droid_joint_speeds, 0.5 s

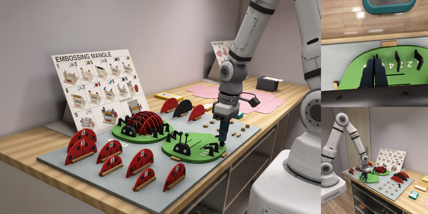R joints 24 21 140 0 19 -25, 369 -137 62, 0 0 -100, -2 100 0, 2. Torso joints 540. Base. Camera -6 884 459, 50 -82 -28, -83 -54 10

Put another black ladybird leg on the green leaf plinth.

[-0.03, 0.01, 0.00, 0.01, 0.00, 0.02, 1.00, 0.000, 0.000, 0.000, 0.000]
